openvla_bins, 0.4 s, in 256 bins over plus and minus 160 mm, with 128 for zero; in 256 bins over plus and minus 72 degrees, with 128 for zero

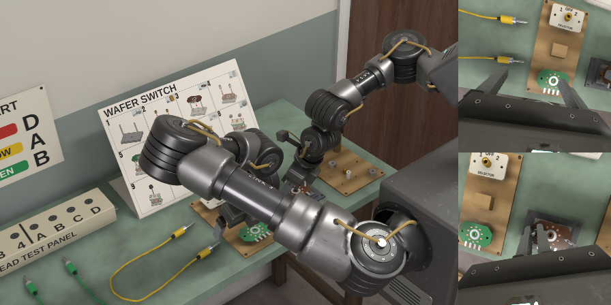R 147 96 1644, -32 62 71, 46 -55 69, 11. L 18 171 1511, -20 53 83, 81 -38 44, 100. Base. Camera 1120, -6 -80 -60

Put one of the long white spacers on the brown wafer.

128 128 128 128 128 128 60 128 128 128 128 128 128 232 128 128 128
